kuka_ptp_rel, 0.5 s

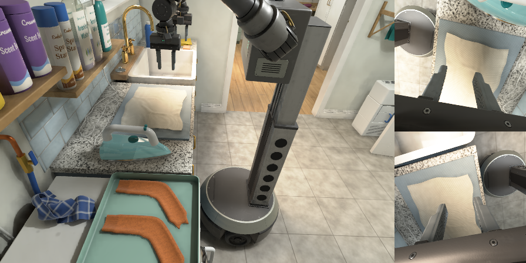R joints 130 31 -122 121 -65 24 82, 458 -233 326, 0 0 -100, -100 -6 0, 44. L joints 130 22 -121 119 -59 25 97, 454 172 325, 0 0 -100, 100 6 0, 44. Torso joints 851. Base. Camera 263 1050 681, 5 -79 -61, -99 -10 5

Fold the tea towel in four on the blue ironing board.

R: PTP_REL {A1 0.04, A2 0.07, A3 0.00, A4 0.11, A5 -0.06, A6 -0.01, A7 0.01}
L: PTP_REL {A1 -0.12, A2 -0.04, A3 -0.04, A4 -0.22, A5 0.01, A6 -0.02, A7 -0.16}
SET_base({forward 0.0, left 0.0, turn_left 2.07})
